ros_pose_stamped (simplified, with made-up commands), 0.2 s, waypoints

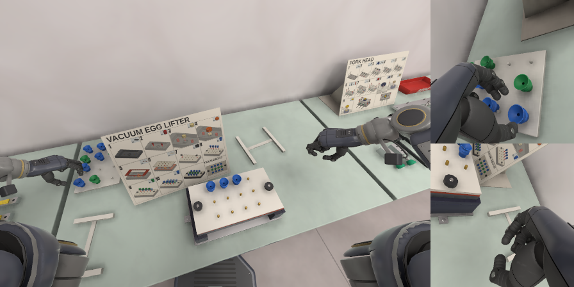R 421 -361 193, 1 0 -100, 42 91 1, 7, tips 17 30 107, 18 63 108, 7 43 74, -10 40 66, -21 39 59. L 396 566 84, 0 0 -100, -77 63 0, 43, tips 15 -18 124, 23 -76 126, 6 -76 126, -10 -41 66, -21 -39 59. Base. Head 0 52. Camera 108 1 674, 61 0 -79, 0 -100 0
right_pose: {position: {x: 0.4206, y: -0.3612, z: 0.1932}, orientation: {x: 0.216, y: 0.976, z: 0.002, w: 0.005}}
right_gripper: {position: 0.0075}
right_thumb: {thumb_x: 0.0172, thumb_y: 0.0305, thumb_z: 0.1067}
right_index: {index_x: 0.0177, index_y: 0.0627, index_z: 0.1082}
right_middle: {middle_x: 0.0066, middle_y: 0.0432, middle_z: 0.0738}
right_ring: {ring_x: -0.0096, ring_y: 0.0404, ring_z: 0.0658}
right_little: {little_x: -0.0215, little_y: 0.0390, little_z: 0.0592}
left_pose: {position: {x: 0.3958, y: 0.5663, z: 0.0842}, orientation: {x: -0.428, y: 0.904, z: 0.001, w: 0.002}}
left_gripper: {position: 0.0428}
left_thumb: {thumb_x: 0.0151, thumb_y: -0.0182, thumb_z: 0.1243}
left_index: {index_x: 0.0233, index_y: -0.0758, index_z: 0.1255}
left_middle: {middle_x: 0.0059, middle_y: -0.0761, middle_z: 0.1257}
left_ring: {ring_x: -0.0102, ring_y: -0.0405, ring_z: 0.0656}
left_little: {little_x: -0.0212, little_y: -0.0395, little_z: 0.0591}
base: {forward: 0.0000, left: 0.0000, turn_left: 0.000}
head: {pan: 0.000, tilt: 0.909}

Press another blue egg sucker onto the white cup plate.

right_pose: {position: {x: 0.4205, y: -0.3614, z: 0.1932}, orientation: {x: 0.216, y: 0.976, z: 0.002, w: 0.005}}
right_thumb: {thumb_x: 0.0173, thumb_y: 0.0304, thumb_z: 0.1067}
right_index: {index_x: 0.0177, index_y: 0.0629, index_z: 0.1079}
right_middle: {middle_x: 0.0066, middle_y: 0.0434, middle_z: 0.0733}
right_ring: {ring_x: -0.0097, ring_y: 0.0404, ring_z: 0.0656}
right_little: {little_x: -0.0214, little_y: 0.0393, little_z: 0.0594}
left_pose: {position: {x: 0.3956, y: 0.5661, z: 0.0849}, orientation: {x: -0.429, y: 0.904, z: 0.002, w: 0.003}}
left_gripper: {position: 0.0430}
left_thumb: {thumb_x: 0.0151, thumb_y: -0.0180, thumb_z: 0.1243}
left_ring: {ring_x: -0.0103, ring_y: -0.0405, ring_z: 0.0656}
left_little: {little_x: -0.0209, little_y: -0.0395, little_z: 0.0592}
base: {forward: -0.0002, left: 0.0000, turn_left: 0.000}
head: {pan: -0.001, tilt: 0.907}
